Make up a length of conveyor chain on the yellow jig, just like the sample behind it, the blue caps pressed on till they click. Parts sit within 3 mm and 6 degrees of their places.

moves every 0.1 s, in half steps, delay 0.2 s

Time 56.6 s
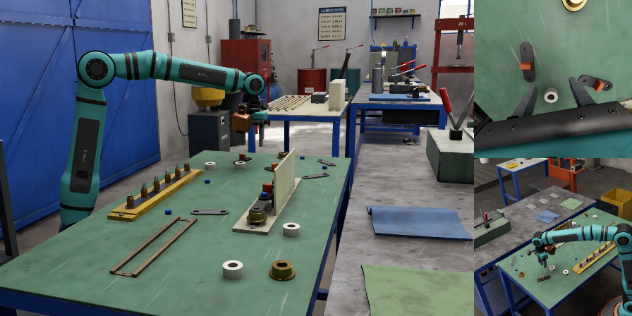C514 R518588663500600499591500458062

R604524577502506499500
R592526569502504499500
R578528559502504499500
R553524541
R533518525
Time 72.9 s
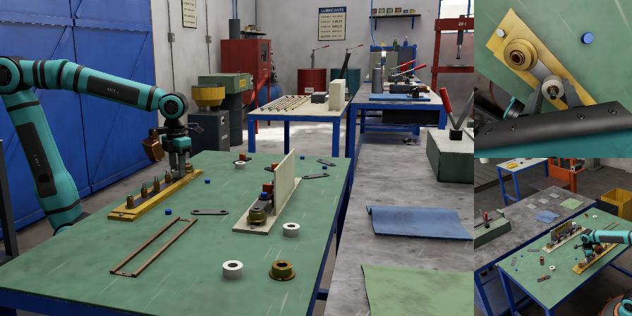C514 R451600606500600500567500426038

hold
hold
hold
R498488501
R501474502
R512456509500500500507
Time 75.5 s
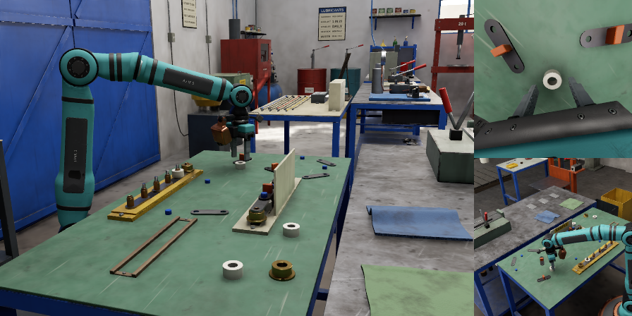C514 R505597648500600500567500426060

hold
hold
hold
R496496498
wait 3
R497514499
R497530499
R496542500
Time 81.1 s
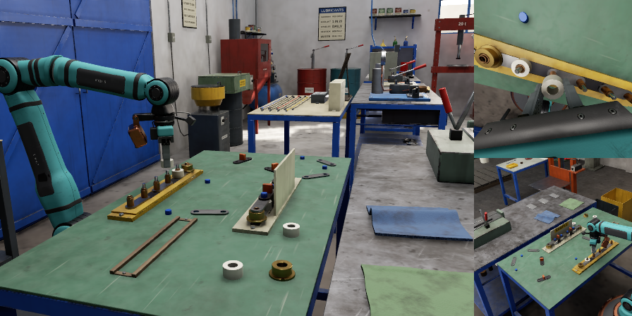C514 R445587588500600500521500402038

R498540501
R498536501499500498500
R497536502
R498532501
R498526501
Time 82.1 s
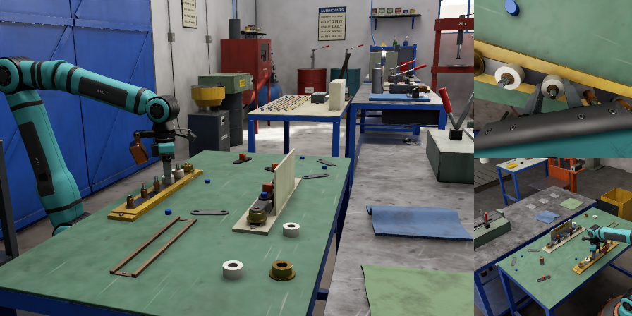C514 R445600588500600500521500402038

hold
hold
R497494499
R497478499
R501458497
R513436486
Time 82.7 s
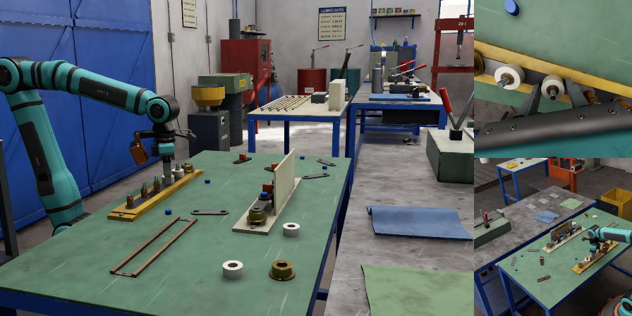C514 R445600588500600500521500402049

R529420470500500500511
R548416447
R565420428
R578430414
R583440407
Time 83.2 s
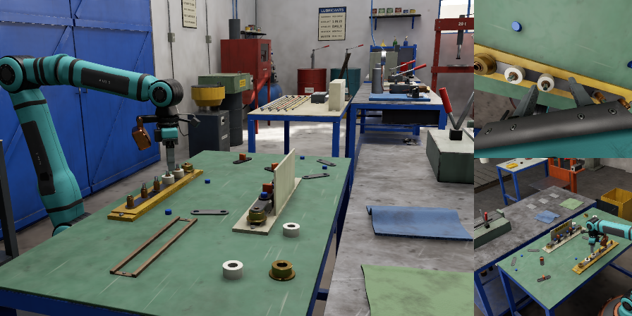C514 R451586582500600500521500402060

R585448403
R587454402
R590460400
R590464400
R590468400
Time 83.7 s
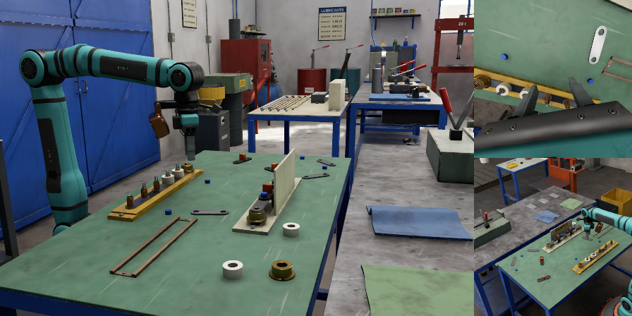C514 R469574562500600501521501402060

R590470400
R592474399
R591476397
R593480396
R592484399
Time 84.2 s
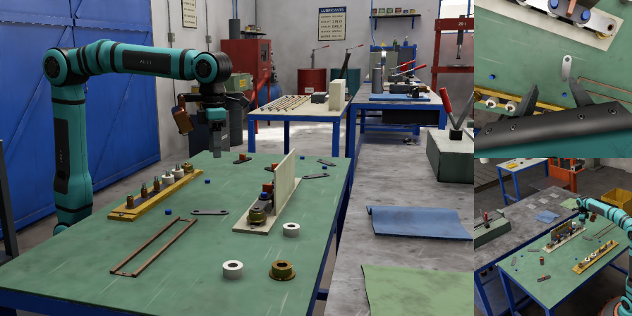C514 R489568541500600501521501402060

R592488399
R592492399
R593496396
R593500396
R594508398
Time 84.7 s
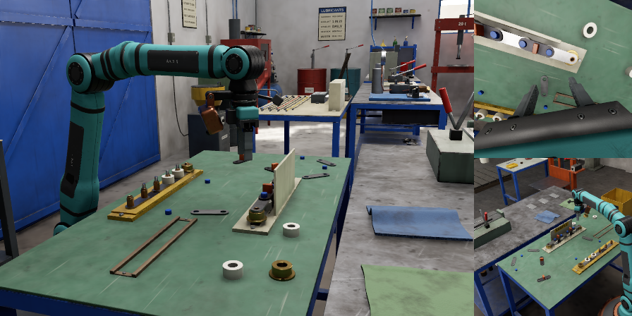C514 R509565519500600500521501402060

R591518402
R584538409
R573562422
R549592449
R526614476
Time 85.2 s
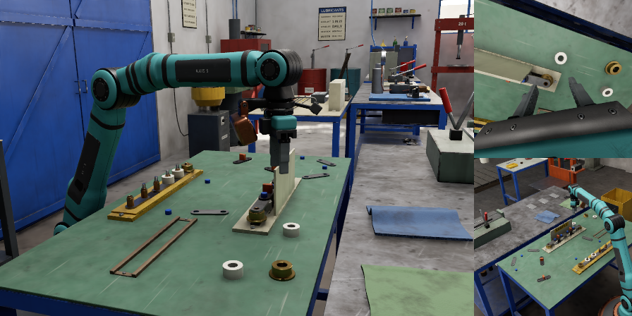C514 R529569498500600500521501402060

R506616494
R498602501
R498574504
R499550503
R499524503
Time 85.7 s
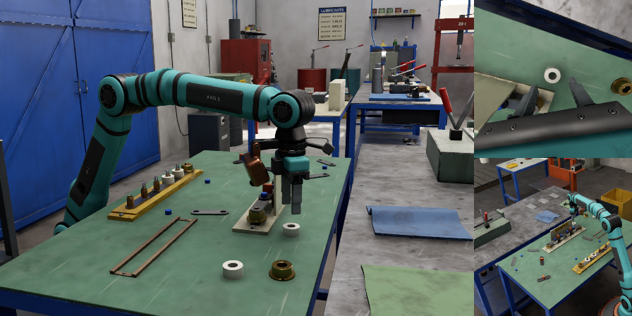C514 R534590493500600500521500402060

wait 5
R499496503
hold
hold
R500512504
R503528505
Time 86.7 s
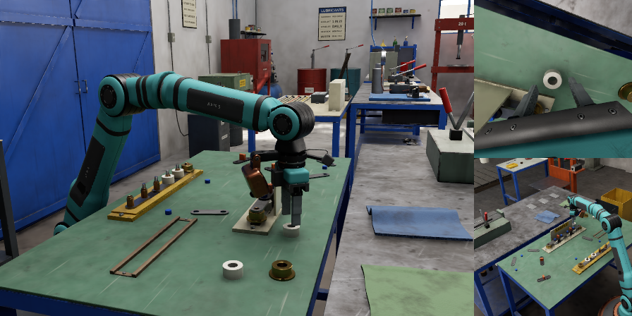C514 R534597493500600500521500402060

R503540505
R500540504
R499528503
R498516501
R498506501
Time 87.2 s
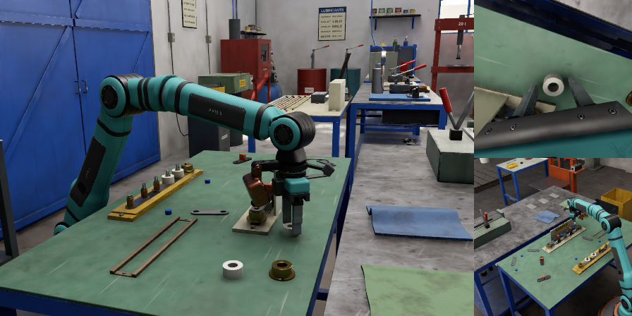C514 R534603494500600500521500402060

hold
R499500503
R499498503500500500470
hold
hold
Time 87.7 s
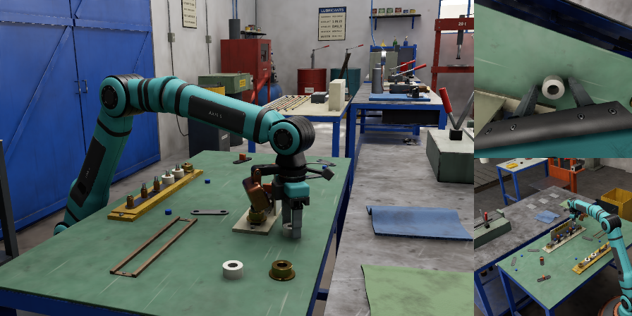C514 R534605494500600500521500402060

hold
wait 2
R499478503
R499456503
R499424503
R498402504
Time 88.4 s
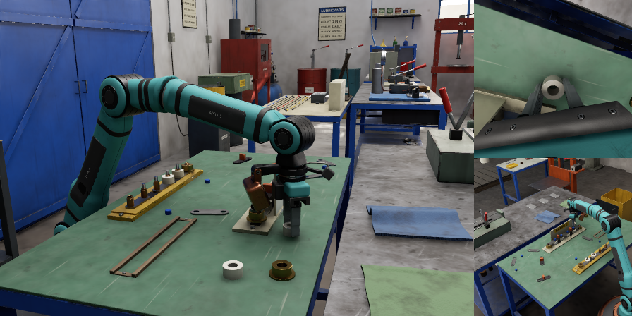C514 R534604494500600500521500402039

R496382505
R488372511
R462382531500502500500
R436402553500504500500
R411430574500506500500
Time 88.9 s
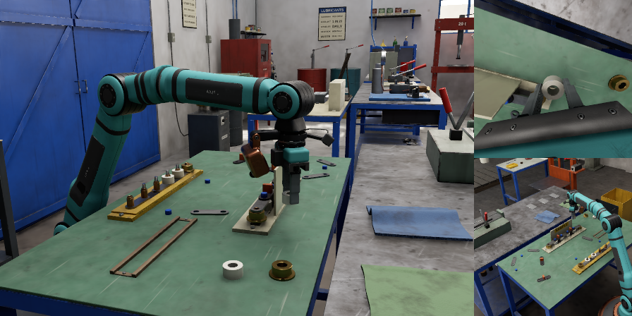C514 R533582495500600500521500402039

R401450584500506500500
R396468589500506500500
R395478590500506500500
R393484591500506500500
R390488590500506500500
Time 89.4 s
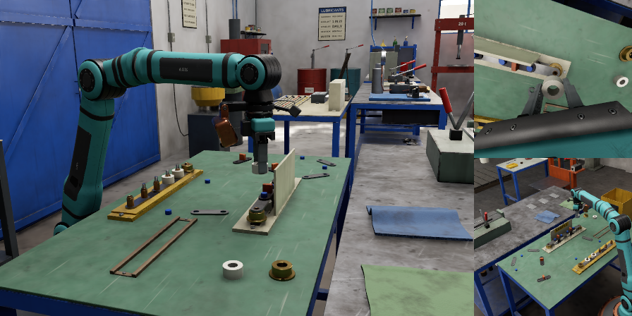C514 R514570510501600500517500401039

R390494590501506502500
R390500590
R393504591501504502500
R393506591500506500500
R391510592500506500500
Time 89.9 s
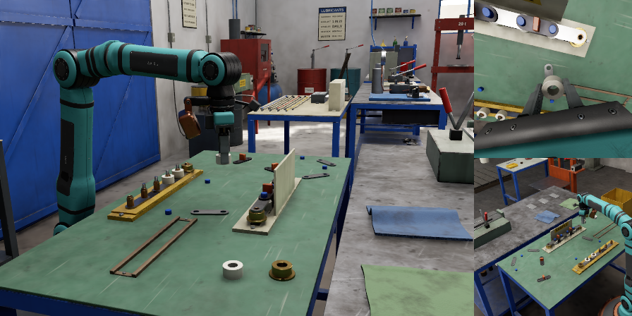C514 R491569529501600500513500401039

R390512590500506500500
R392518589501506502500
R394520588501506502500
R394526588501506502500
R394528588
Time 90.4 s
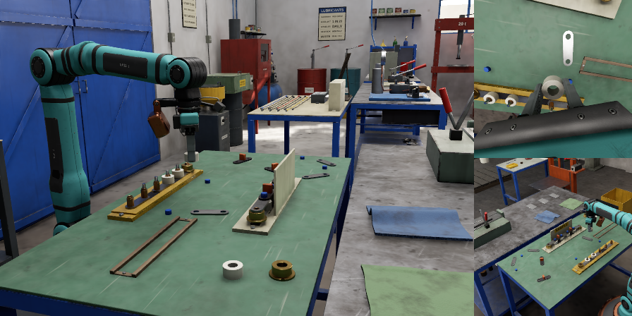C514 R468572547501600500509499400039

R395536587500504500500
R400540582500506500500
R417544568
R436542553
R462536531
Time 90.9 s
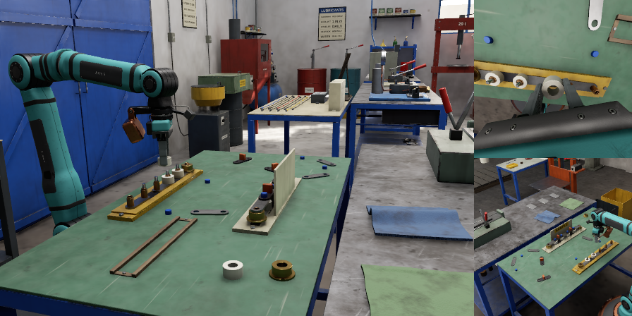C514 R446580565501600499505499400039

R481526515
R493514504
hold
hold
hold
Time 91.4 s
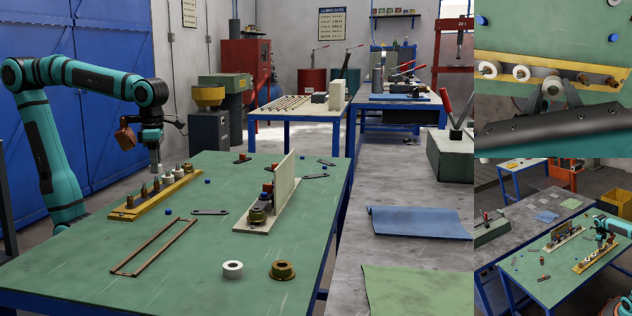C514 R440586570500600500504500400039

hold
hold
hold
R497498499
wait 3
R500520500
R500538500
R500548500
R497542499
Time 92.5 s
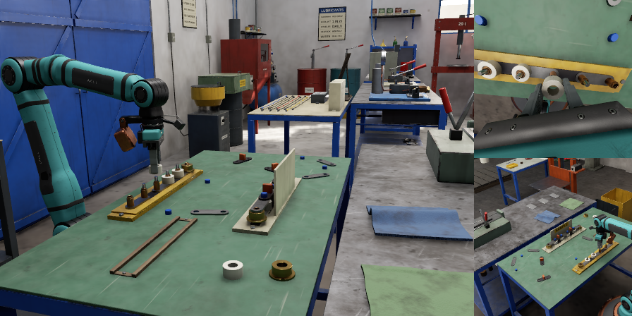C514 R440587570500600500504499400039

R497536499
R498536501
R498532501
R498526501
R498516501
